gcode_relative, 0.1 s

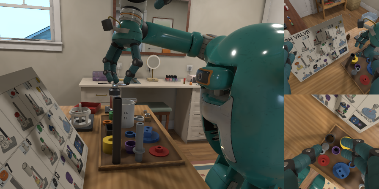R 453 64 251, 17 21 -96, 66 -75 -5, 32, tips 0 -26 146, 12 24 146, -12 24 146. L 425 231 425, 70 -45 -56, -57 -82 -4, 126, tips 0 75 145, 12 -74 147, -12 -74 147. Base. Camera 495 589 333, -19 -95 -23, -98 18 5

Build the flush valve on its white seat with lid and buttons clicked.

T1 G91 G1 X1.7 Y3.5 Z-0.6 A-0.8 B-1.0 C-0.7 S32.5
